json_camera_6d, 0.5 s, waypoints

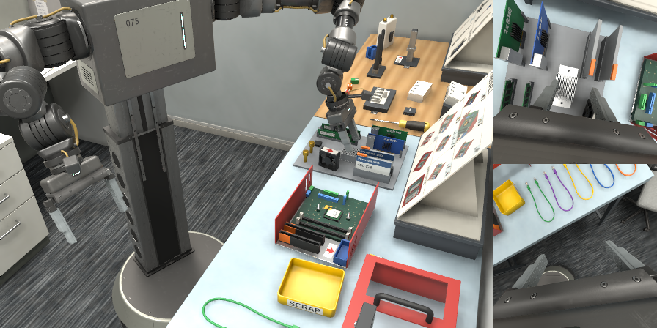R -301 115 930, 38 89 26, -66 45 -60, 110. L 323 -68 1413, 39 84 37, -46 53 -72, 60. Base. Camera 857, -3 -81 -58
{"right": {"position": [-0.301, 0.115, 0.930], "rotation": [0.649, -0.058, -0.758, -0.659, 0.454, -0.599], "gripper": 0.110}, "left": {"position": [0.323, -0.068, 1.413], "rotation": [0.797, -0.112, -0.593, -0.459, 0.526, -0.716], "gripper": 0.060}, "base": [0.000, 0.000, 0.000]}

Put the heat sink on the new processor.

{"right": {"position": [-0.301, 0.115, 0.929], "rotation": [0.655, -0.062, -0.753, -0.651, 0.460, -0.604], "gripper": 0.110}, "left": {"position": [0.330, -0.063, 1.437], "rotation": [0.794, -0.119, -0.597, -0.459, 0.527, -0.715], "gripper": 0.060}, "base": [0.000, 0.000, -0.001]}
